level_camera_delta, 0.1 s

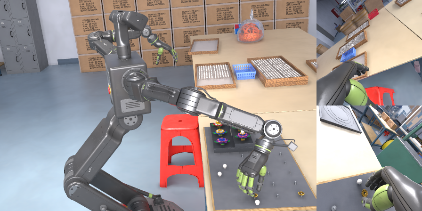R 271 773 1135, -1 100 -1, -78 -1 -62, 25, tips 15 27 125, 21 66 125, 4 67 125, -12 68 121, -28 69 109. L 1 560 2229, 0 100 0, -98 0 -21, 96, tips 15 12 123, 21 -106 124, 4 -106 125, -13 -107 122, -28 -104 102. Base. Camera 815, -3 35 94, 100 9 0

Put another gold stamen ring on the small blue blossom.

R501512499500500500501t500500500i500500500m500500500r500500500l500500500 L500500500 B500500500
